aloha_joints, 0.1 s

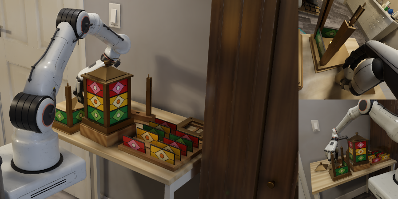R joints -22 43 76 2 98 -159, 546 312 68, 0 0 -100, -77 64 0, 31, tips 21 38 176, 34 90 178, 9 92 177, -14 57 90, -30 56 81. Torso joints 477. Base. Camera -649 -1172 850, 68 63 -38, 69 -73 1
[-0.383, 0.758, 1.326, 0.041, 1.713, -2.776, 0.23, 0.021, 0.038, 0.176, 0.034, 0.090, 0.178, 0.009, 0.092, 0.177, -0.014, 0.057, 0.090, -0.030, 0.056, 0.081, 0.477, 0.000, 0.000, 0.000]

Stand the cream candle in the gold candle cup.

[-0.382, 0.727, 1.317, 0.018, 1.758, -2.775, 0.12, 0.023, 0.056, 0.172, 0.033, 0.080, 0.176, 0.008, 0.083, 0.174, -0.014, 0.057, 0.086, -0.029, 0.057, 0.078, 0.478, 0.000, 0.000, 0.000]
